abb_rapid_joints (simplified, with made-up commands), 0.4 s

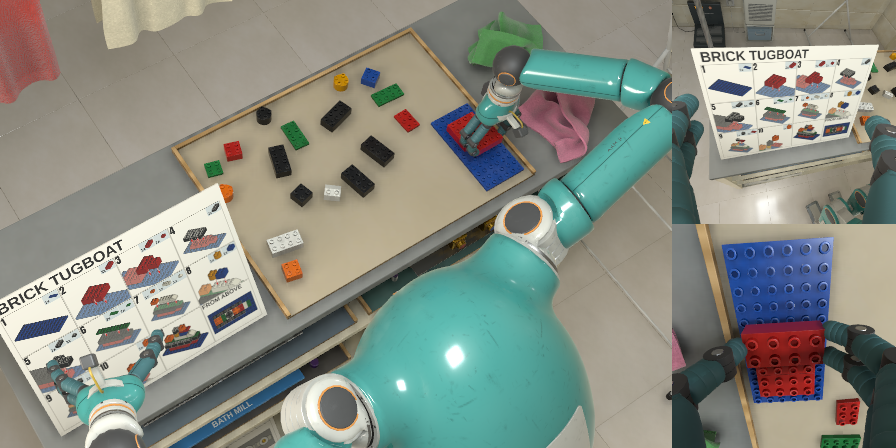R joints 90 125 -77 128 104 -70 -57, 331 -450 67, 1 0 -100, 17 99 1, 57, tips 0 -37 145, 12 37 146, -12 37 146. L joints 134 147 -66 118 -47 77 -96, 328 426 379, 72 -37 -58, -38 -92 11, 126, tips 0 75 145, 12 -74 147, -12 -74 147. Torso joints 397. Base. Camera -225 591 1720, 32 -36 -87, -68 -73 5
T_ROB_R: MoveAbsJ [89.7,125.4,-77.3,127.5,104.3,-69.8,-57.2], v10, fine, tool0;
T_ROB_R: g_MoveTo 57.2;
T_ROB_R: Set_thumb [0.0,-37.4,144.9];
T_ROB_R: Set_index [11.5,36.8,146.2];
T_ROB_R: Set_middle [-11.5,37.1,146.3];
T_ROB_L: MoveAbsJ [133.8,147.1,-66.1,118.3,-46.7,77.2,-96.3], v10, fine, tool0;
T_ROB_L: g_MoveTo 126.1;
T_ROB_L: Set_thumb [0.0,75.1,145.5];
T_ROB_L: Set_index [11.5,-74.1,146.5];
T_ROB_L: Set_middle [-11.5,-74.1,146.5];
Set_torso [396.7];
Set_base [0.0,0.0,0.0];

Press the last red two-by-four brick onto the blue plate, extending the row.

T_ROB_R: MoveAbsJ [89.1,124.9,-77.8,127.0,104.1,-69.2,-57.4], v20, fine, tool0;
T_ROB_R: g_MoveTo 42.3;
T_ROB_R: Set_thumb [0.0,-7.6,136.1];
T_ROB_R: Set_index [11.5,11.2,140.2];
T_ROB_R: Set_middle [-11.5,12.5,140.5];
Set_base [0.1,-0.1,0.0];
